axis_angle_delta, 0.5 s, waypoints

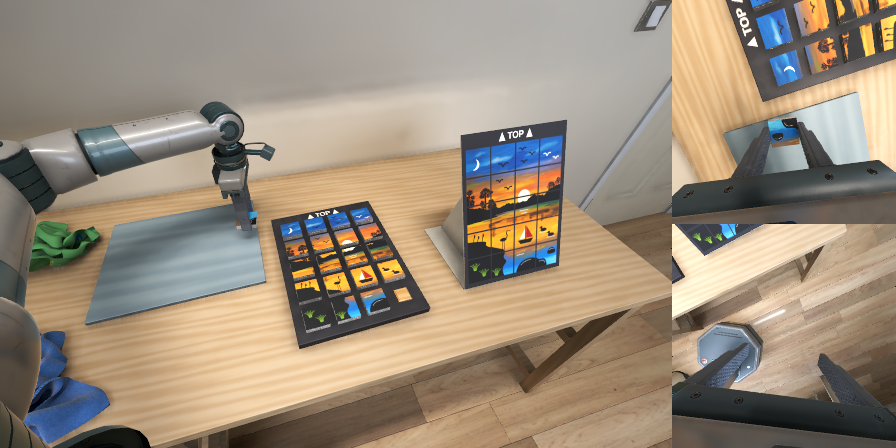R 386 -461 274, 0 0 -100, 0 -100 0, 128. L 626 415 65, 0 0 -100, -91 -41 0, 50. Base. Head 17 44. Camera 132 24 612, 69 21 -70, 29 -96 0

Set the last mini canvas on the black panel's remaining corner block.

right position: 0.0 0.0 0.0; rotation: 0.14 -0.99 -0.08 0.1
left position: -3.5 -17.5 0.8; rotation: 0.00 0.00 -1.00 33.7; gripper: 4.3
base: 0.0 0.0 0.0
